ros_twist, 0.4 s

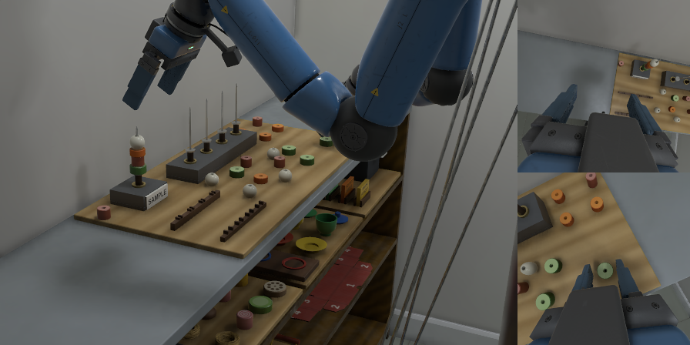R 341 -552 57, 51 -26 -82, -45 -89 0, 44. L 549 118 308, 49 -10 -87, -21 -98 0, 94. Base. Camera 108 1289 651, 20 -91 -36, -97 -22 2

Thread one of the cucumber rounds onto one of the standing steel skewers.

right_twist: {linear: {x: 0.002, y: -0.002, z: -0.054}, angular: {x: 0.00, y: 0.00, z: 0.00}}
right_gripper: {position: 0.028}
left_twist: {linear: {x: 0.000, y: 0.000, z: 0.000}, angular: {x: 0.00, y: 0.00, z: 0.00}}
left_gripper: {position: 0.094}
cmd_vel: {linear: {x: 0.000, y: 0.000}, angular: {z: 0.000}}
